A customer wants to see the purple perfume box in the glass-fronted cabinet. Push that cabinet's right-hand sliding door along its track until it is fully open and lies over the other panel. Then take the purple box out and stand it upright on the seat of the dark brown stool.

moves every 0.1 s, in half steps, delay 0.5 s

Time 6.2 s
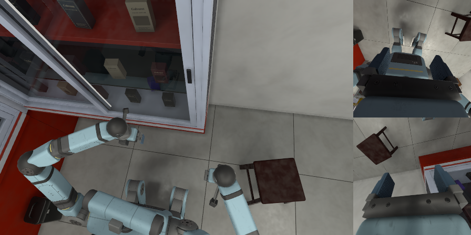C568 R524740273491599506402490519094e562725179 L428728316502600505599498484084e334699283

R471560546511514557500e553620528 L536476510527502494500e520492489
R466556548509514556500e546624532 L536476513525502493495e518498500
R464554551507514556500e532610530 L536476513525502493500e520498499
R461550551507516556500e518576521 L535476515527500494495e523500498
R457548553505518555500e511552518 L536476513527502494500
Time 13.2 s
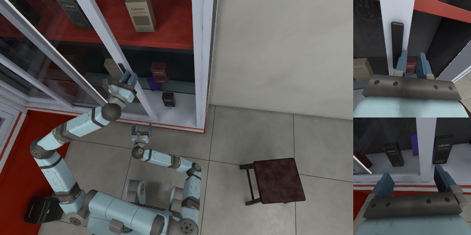C568 R417800358504514599600498497094e495853294 L430682375537498593593500463024e321717303

L382500529500488500500e434524482
L387500529501488498500e439526481
L394500527501490498500e446526482
L410500525500492500500
L425500522500492500500
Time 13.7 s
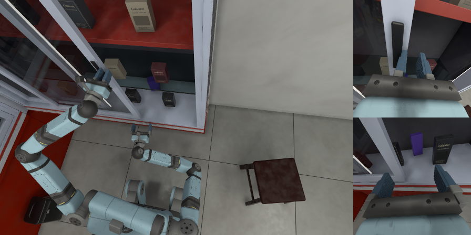C568 R417800358504514599600498497094e494853294 L401682380528499596596500472024e302722299

L440500520
L453500517502496501500
L463500515
L470500513503498500500
L475500513
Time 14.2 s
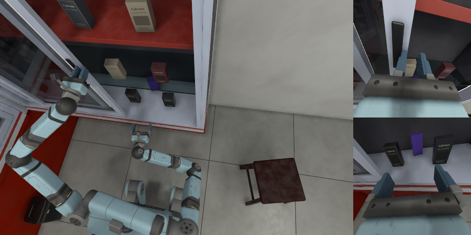C568 R417800358504514599600498497094e494853294 L375682385519499598598500481025e288727294

L481500513
L482500511
L482500511
L481500513
L481500513
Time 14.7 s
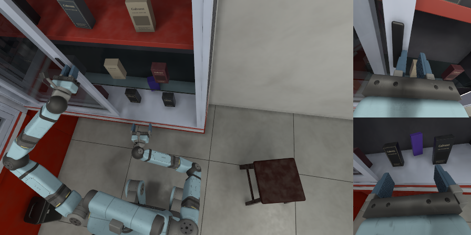C568 R417800358504514599600498497094e494853294 L366682386517499599599499483025e284730293

hold
hold
R497504521501502498500 L495502496500498500500
R497506546503504500500 L507502480500500500500
R495506570506506500500e488490508 L507502458
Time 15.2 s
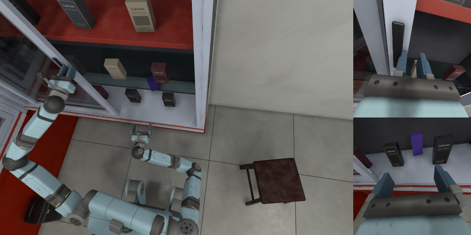C568 R417800358504514599600498497094e494853294 L364682387517499598598500483024e283731293

R496504587507506501500 L505498446500500500521
R498506602507504501500 L499498443500500500500e480496472
R502508610507504501500 L495500445500500500540
R508506613507504501500 L495500451500500500533
R515506611 L497500460500500500530
